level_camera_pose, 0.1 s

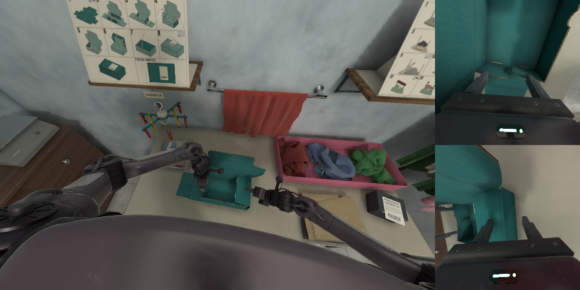R 187 767 237, -40 81 43, 85 51 -16, 64. L -71 766 292, 0 100 1, -10 1 -99, 85. Base. Head 10 55. Camera 849, 0 82 57, 100 0 0
R547692309460581543585551484064 L482691323500600501490501401085 B500500500 E500500

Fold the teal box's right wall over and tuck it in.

R547692309461581543585550484061 L482695323500600499489499401085
